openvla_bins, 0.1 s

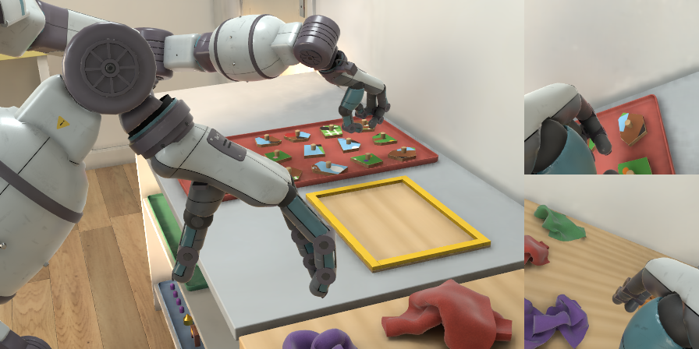R -12 99 741, 4 91 41, 99 1 -13, 119, tips 21 -14 152, 30 130 154, 6 130 155. L 229 -100 1598, 6 90 42, -79 30 -54, 10, tips 24 -37 133, 26 -79 135, 8 -54 93. Base. Camera 654, -4 -91 -41

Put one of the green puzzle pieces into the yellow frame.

128 128 128 128 128 128 255 128 128 128 128 128 128 128 128 128 130 134 132 128 128 128 22 128 128 128 128 128 128 128 128 128 128 128 128
